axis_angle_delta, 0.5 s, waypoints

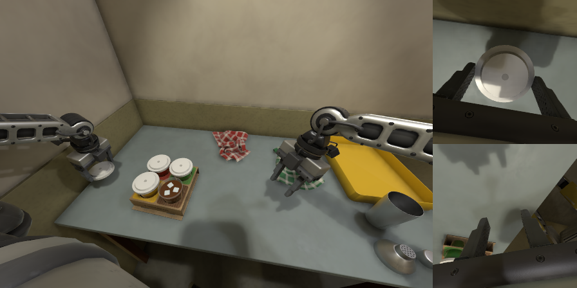R 422 -45 157, -23 20 -95, -66 -75 1, 48. L 285 588 83, -2 21 -98, 99 14 1, 87. Base. Camera 117 33 531, 69 29 -66, 39 -92 0

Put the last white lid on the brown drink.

right position: 0.0 0.0 0.0; rotation: 0.31 0.89 -0.35 0.1
left position: 2.1 -17.5 6.2; rotation: 0.00 0.00 -1.00 24.4; gripper: 8.3
base: 0.0 0.0 0.0
